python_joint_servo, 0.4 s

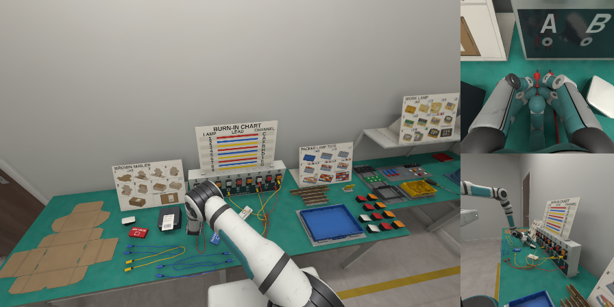R joints -35 78 86 44 -40 131, 668 287 18, 79 0 -61, -50 -59 -64, 15, tips 0 -16 147, 16 -5 147, 6 6 143, 12 -17 93, -8 -4 143. Torso joints 833. Base. Camera 28 176 1009, 76 -12 -64, -16 -99 0
arm.servo_j([-0.608, 1.368, 1.509, 0.764, -0.706, 2.289])
arm.gripper.move(0.015)
arm.move_thumb(0.000, -0.016, 0.147)
arm.move_index(0.016, -0.005, 0.147)
arm.move_middle(0.006, 0.006, 0.143)
arm.move_ring(0.012, -0.017, 0.093)
arm.move_little(-0.008, -0.004, 0.143)
torso.move(0.833)
base.move(0.000, 0.000, 0.000)

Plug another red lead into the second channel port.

arm.servo_j([-0.621, 1.145, 1.783, 0.739, -0.737, 2.340])
arm.gripper.move(0.011)
arm.move_thumb(0.000, -0.016, 0.146)
arm.move_middle(-0.003, -0.003, 0.135)
arm.move_ring(0.013, -0.017, 0.093)
arm.move_little(0.004, 0.002, 0.135)
